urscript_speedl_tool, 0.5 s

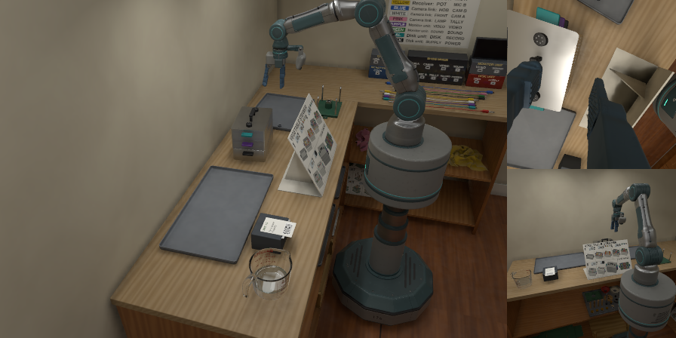R 94 796 1787, 1 100 0, 98 -1 -19, 60. Base. Camera 1116, -2 58 82, 100 3 0

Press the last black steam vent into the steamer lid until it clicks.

halt
